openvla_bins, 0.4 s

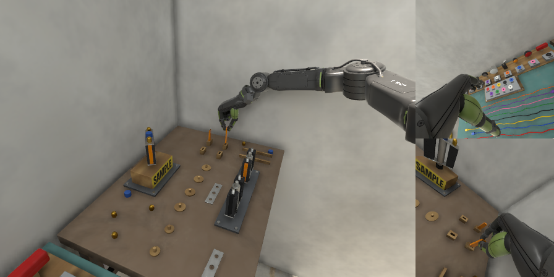R 73 -43 936, -4 85 52, -93 -23 30, 0, tips 15 38 124, 17 52 125, 6 44 67, -9 40 60, -21 39 54. L -141 222 -57, -3 85 52, 99 10 -11, 96, tips 15 12 123, 21 -106 124, 4 -106 125, -13 -107 122, -28 -104 102. Base. Camera 547, 3 -85 -52

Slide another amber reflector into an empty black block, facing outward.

128 109 76 128 84 103 0 128 128 128 128 128 128 128 128 125 128 129 126 128 129 127 128 128 128 128 128 128 255 128 128 128 128 128 128 128 128 128 128 128 128 128 128 128 128 128 128
